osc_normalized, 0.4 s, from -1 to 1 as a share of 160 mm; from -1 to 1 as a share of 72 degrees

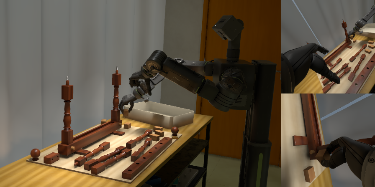R 616 -200 137, 19 -35 -92, 95 30 9, 26, tips 13 18 105, 20 56 106, 5 56 106, -8 34 48, -18 34 43. L 495 361 373, -2 -38 -92, -77 60 -23, 81, tips 13 11 103, 20 -87 105, 5 -90 105, -8 -33 56, -18 -33 50. Base. Camera 404 1953 658, 6 -98 -19, -100 -7 4

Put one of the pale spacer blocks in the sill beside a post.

[0.246, 0.298, -0.090, 0.006, -0.025, -0.348, 0.74, -0.007, -0.005, -0.001, 0.000, 0.000, 0.000, 0.000, 0.000, 0.000, 0.001, 0.005, -0.006, 0.000, 0.000, 0.000, 0.001, 0.003, -0.001, 0.000, 0.000, 0.000, -1.00, 0.000, 0.000, 0.000, 0.000, 0.000, 0.000, 0.000, 0.000, 0.000, 0.000, 0.000, 0.000, 0.000, 0.000, 0.000, 0.000, 0.000, 0.000]
